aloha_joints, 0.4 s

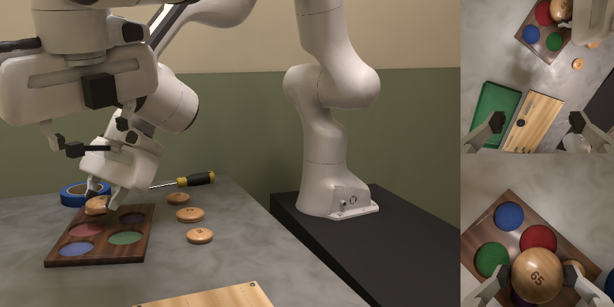R joints 33 20 -10 128 86 9 87, 619 -194 66, 44 30 -85, 55 -83 0, 64. L joints -32 47 81 98 -39 71 -184, 605 14 239, -4 -17 -98, -86 -49 12, 80. Camera 550 558 343, -24 -94 -26, -97 24 0
[-0.554, 0.813, 1.407, 1.712, -0.686, 1.234, -3.220, 1.00, 0.573, 0.344, -0.179, 2.234, 1.503, 0.149, 1.517, 0.80]

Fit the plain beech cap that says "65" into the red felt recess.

[-0.554, 0.814, 1.407, 1.712, -0.686, 1.234, -3.220, 1.00, 0.570, 0.357, -0.177, 2.220, 1.523, 0.144, 1.503, 0.67]
